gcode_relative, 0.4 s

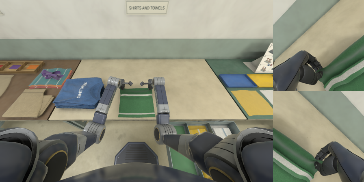R 599 -119 868, -2 0 -100, 100 6 -2, 3, tips 15 41 122, 21 58 126, 4 60 125, -13 53 122, -28 56 109. L 598 122 869, -2 0 -100, -100 5 2, 1, tips 16 -40 123, 21 -57 125, 4 -56 125, -13 -52 121, -28 -53 109. Base. Head 0 54. Camera 107 0 1521, 58 0 -81, 0 -100 0

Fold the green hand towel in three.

T1 G91 G1 X-36.9 Y-0.8 Z38.0 A0.5 B-2.2 C-0.2 S0.0
T1 M100 (middle) -0.3 -1.0 -0.1
T1 M100 (little) 0.9 -1.0 0.0
T2 G91 G1 X-36.3 Y0.6 Z38.0 A-0.1 B-1.9 C0.1 S0.0
T2 M100 (thumb) -0.2 -0.9 0.1
T2 M100 (index) 0.0 1.9 -0.5
T2 M100 (middle) -0.3 1.0 -0.3
